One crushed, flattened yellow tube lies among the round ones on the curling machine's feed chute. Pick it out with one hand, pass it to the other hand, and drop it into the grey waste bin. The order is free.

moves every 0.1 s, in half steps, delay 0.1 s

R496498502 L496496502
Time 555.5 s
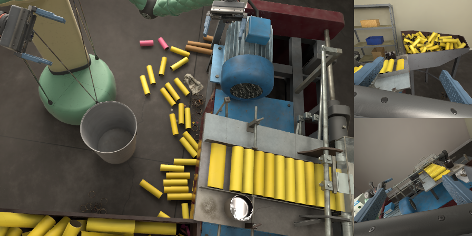C567 R429662370596507474474537411110e281736357 L552691406477513403407526525110e485768510

L498500493503500500500
L500508480507500501500
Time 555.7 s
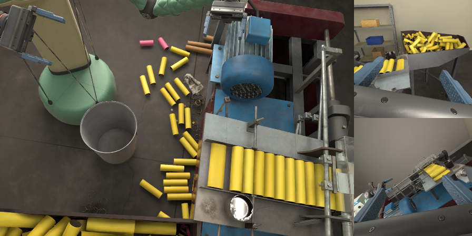C567 R429663370596507474474537411110e281736357 L552692405477514404407526525110e485767510

L502518458513498501500
L503530433520496502500
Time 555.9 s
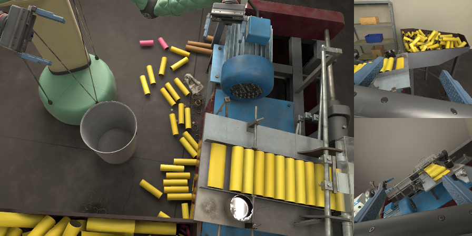C567 R429663370596507474473537411110e281736357 L552694401478517404406524526110e487766510

L504538415526496505500
L506542409528496505500
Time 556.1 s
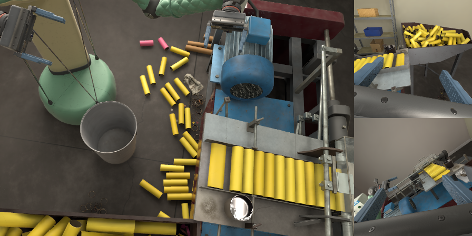C567 R429663370596507474473537411110e281736357 L553698392478526406406520527110e491764508

L508542405531494505500e553466456
R497496503 L508540402533494506464e554462446
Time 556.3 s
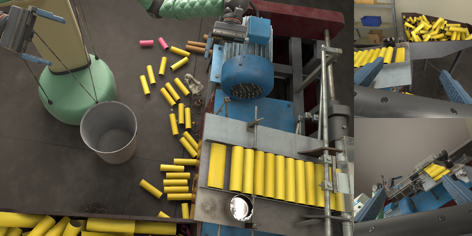C567 R429663370596507474473537411110e281736357 L554703382479536409405515527110e497760505

L506538404533494506500e554456441
L506536404534494505500
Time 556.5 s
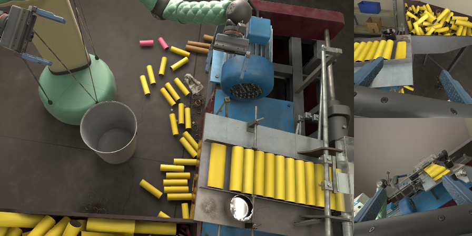C567 R429663370596507474473537411110e282736357 L555708371480546413404509527110e502756499

L508534402534494505500
L508534405534494505500
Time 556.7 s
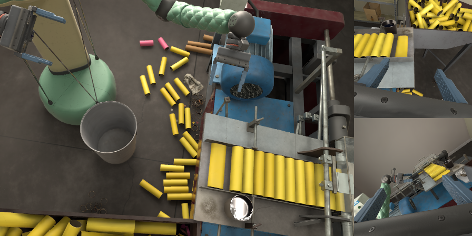C567 R429663370596507474473537411110e282736357 L556712361480556419403504526074e508751492

L509532406534494505500
L509532404534494505500
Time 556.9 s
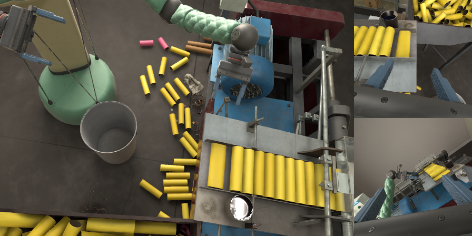C567 R429663370596507474473537411110e282736357 L557716351481565426403499524074e512745484

L509532404533494506500
L509534406531496505500
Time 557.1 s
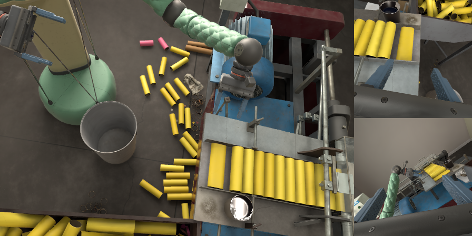C567 R429663370596507474473537411110e282736357 L559720340480573434403493522074e515740474

L506540409531496505500
L505548416531494505500
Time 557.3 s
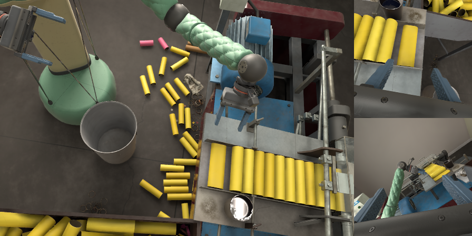C567 R429663370596507474473537411110e282736357 L560725330479580443403489520074e516734462

L500556434527494504500
L496558455520496502500
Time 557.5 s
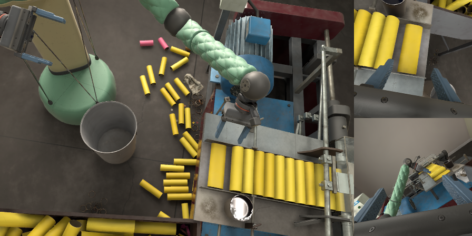C567 R429663370596507474473537411110e282736357 L561731322479585451402485516074e515730453

L492550476513498501500
L493532493507498501500
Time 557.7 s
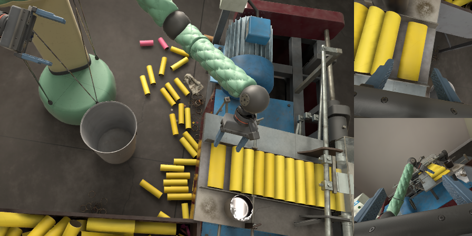C567 R429663370596507474473537411110e282736357 L560738319479587456402483515074e514729450

L494518500
hold
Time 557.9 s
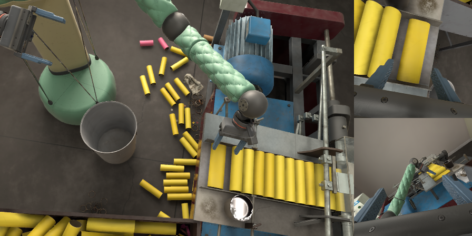C567 R429662370596507474473537411110e282736357 L560740319478588457403483514074e514729449

hold
L496496502
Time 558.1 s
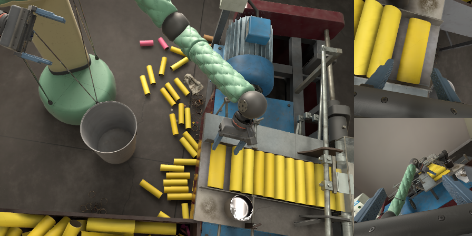C567 R429662370596507474473537411110e282736357 L560740319478588457402483514074e514729449

hold
hold
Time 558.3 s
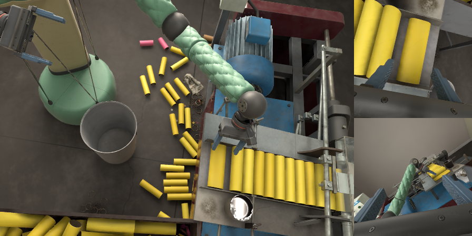C567 R429663370596507474473537411110e282736357 L560740319478588457402483514074e514730449

L494492503
hold
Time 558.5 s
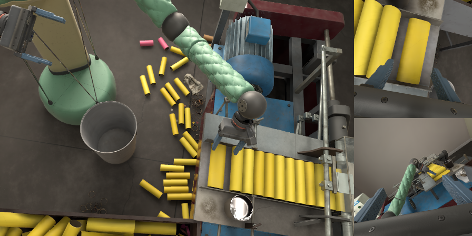C567 R429663370596507474473537411110e282736357 L560740319478588457402483514074e513730449

hold
hold
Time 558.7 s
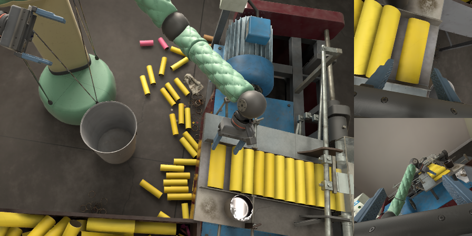C567 R429662370596507474474537411110e282736357 L559740319478588457402483514074e513730450

L496508502501502499497
L496522502
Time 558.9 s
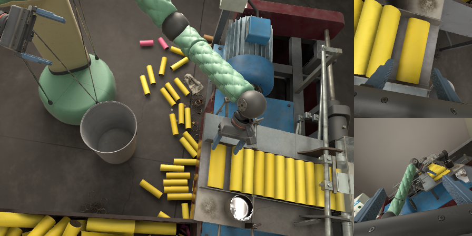C567 R429662370596507474474537411110e282736357 L559741319479588457402483514074e513730450

L493540502
L489552503
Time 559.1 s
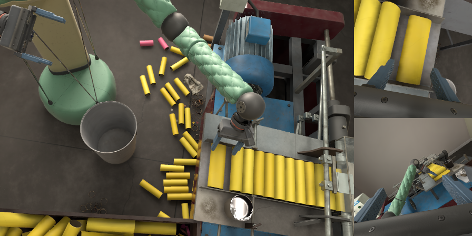C567 R429663370596507474474537411110e282736357 L559745319479588458402483515071e513731450

L489548503
L492536503
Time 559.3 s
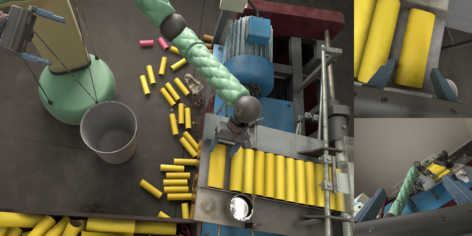C567 R429663370596507474473537411110e282736357 L558751319478588458403483515071e511734451

L494522503
L496510502
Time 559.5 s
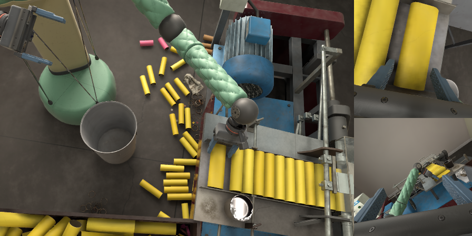C567 R429663370596507474473537411110e282736357 L558754320478588458403483515071e510735452

L497500503
hold
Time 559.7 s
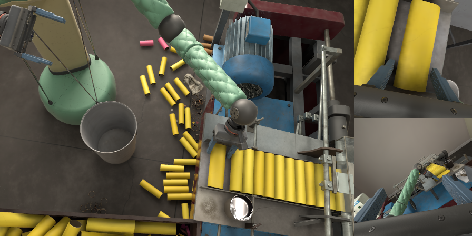C567 R429662370596507474474537411110e282736357 L557755320479588458403483515071e510735452

hold
L497496500500500500485
hold
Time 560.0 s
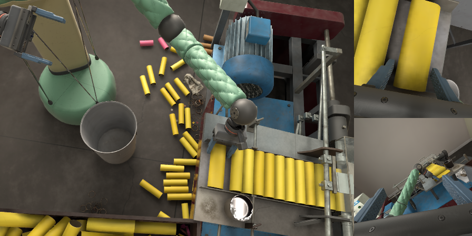C567 R429663370596507474473537411110e282736357 L558755320479588458402483515071e510735452

hold
hold
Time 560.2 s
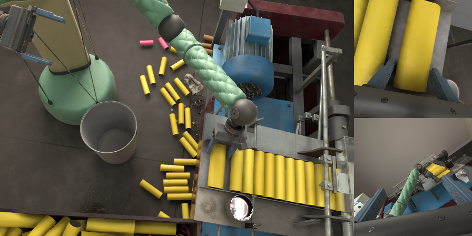C567 R429663370596507474473537411110e282736357 L557755319478588458403483515060e510735452

hold
hold
L499486501500500500496
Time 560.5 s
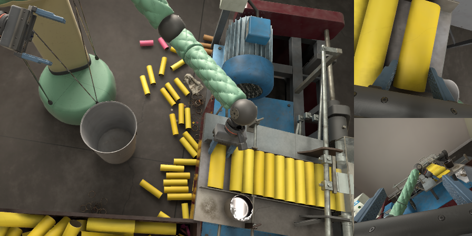C567 R429663370596507474473537411110e282736357 L557755319478588458403483515059e510735452

R496500502 L499474501e507484487
R497512503497498503500 L497448503
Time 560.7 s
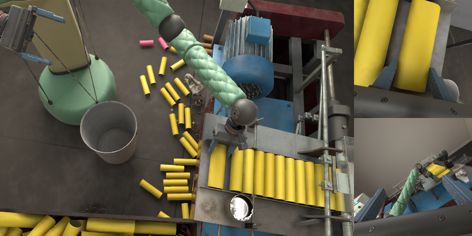C567 R429663370596507474474537411110e282736357 L558753319478588458403483514059e511734452

R497528503496494507500 L489428506499502499500
R499554501492488514500 L459422514497508497500
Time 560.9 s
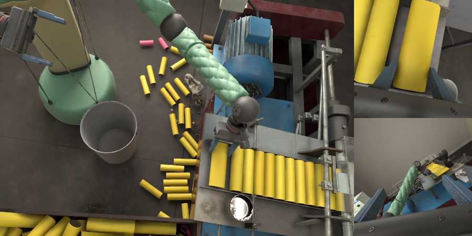C567 R429666370597509476474535410110e279735357 L557746320479588458403483515059e512732452

R499578501488484519500e439468491 L430434524497514494500
R500596503486480523500e439464491 L410466536497520494500
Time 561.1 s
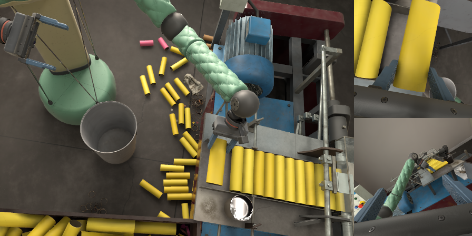C567 R430674370597515481477529407110e273732356 L550739322479588458403486520059e512734454

R503606503485478524500e445456486 L402492545496526493500
R506610500484478526500e454450478 L402518553494528494500
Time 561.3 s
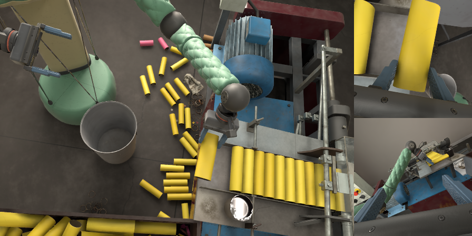C567 R430685370597522488483522404110e267728355 L540738326477588458405489528059e511738459

R506610500485478527500e467450477 L408530556494528494500
R506610500485480527500 L412542557496528493500
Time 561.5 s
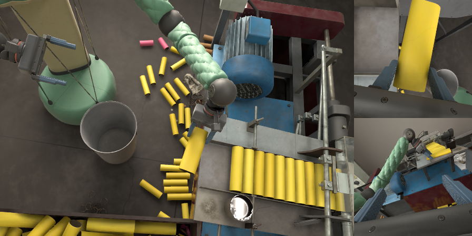C567 R431697370595531494489515402110e263724353 L531741332475588459408492538059e510743466

R504608498485480524500 L418546557496528493500
R507608498485478524500e499438463 L419554558496528493500
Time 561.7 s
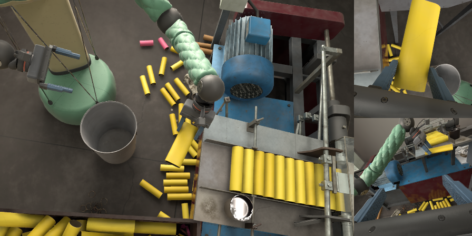C567 R432709370592539498494509401110e261719351 L522746338474588460412495547059e508747473

R507608498486478526476e512420450 L422556558496526493500
R508608497486480526500e523400439 L425560558496526493500
